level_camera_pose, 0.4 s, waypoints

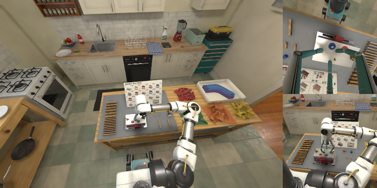R -31 858 371, -9 100 1, -99 -9 14, 49, tips 0 -34 200, 25 15 199, -25 15 199. Base. Camera 1008, 0 80 61, 100 0 0
R492715343491600501401491514049t500500500i500500500m500500500 B500500500

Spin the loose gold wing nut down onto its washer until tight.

R495715350491600500401491495045t500506499
